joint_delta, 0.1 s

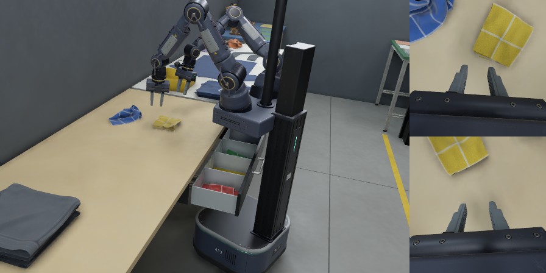R joints -19 58 27 94 -48 44 -19, 427 119 942, 7 21 -97, 100 1 7, 39. L joints 13 23 -12 115 -17 31 -58, 396 348 937, 10 -4 -99, -72 -69 -4, 35. Torso joints 580. Base. Camera -880 1709 1633, 52 -74 -42, -79 -61 8

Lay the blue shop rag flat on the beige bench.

L498543490423513544533500
